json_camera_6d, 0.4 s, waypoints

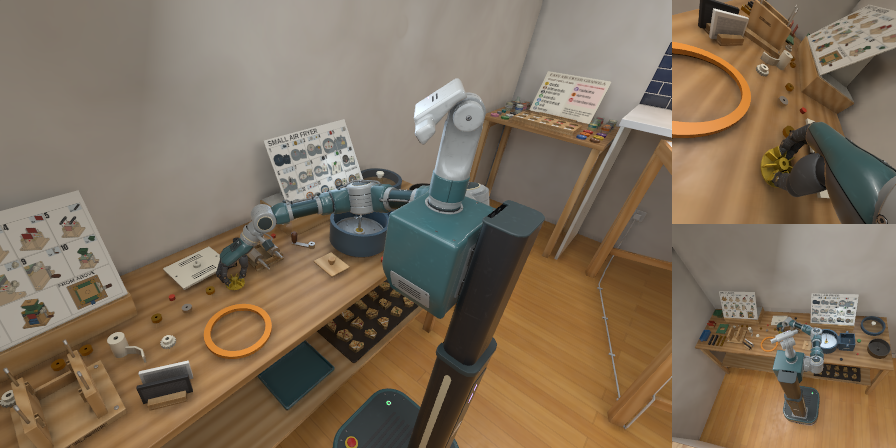R -318 175 1130, -6 83 55, -89 21 -41, 24, tips 14 33 126, 24 71 126, 7 72 126, -10 40 61, -21 40 55. Base. Camera 815, 5 -83 -55
{"arm": {"position": [-0.318, 0.175, 1.130], "rotation": [0.460, 0.514, -0.724, -0.886, 0.212, -0.413], "gripper": 0.024, "thumb": [0.014, 0.033, 0.126], "index": [0.024, 0.071, 0.126], "middle": [0.007, 0.072, 0.126], "ring": [-0.010, 0.040, 0.061], "little": [-0.021, 0.040, 0.055]}, "base": [0.000, 0.000, 0.000]}

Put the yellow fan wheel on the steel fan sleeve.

{"arm": {"position": [-0.314, 0.108, 1.086], "rotation": [0.460, 0.514, -0.723, -0.886, 0.211, -0.414], "gripper": 0.009, "thumb": [0.016, 0.047, 0.122], "index": [0.023, 0.063, 0.124], "middle": [0.006, 0.066, 0.124], "ring": [-0.010, 0.041, 0.058], "little": [-0.021, 0.041, 0.053]}, "base": [-0.001, 0.000, 0.000]}
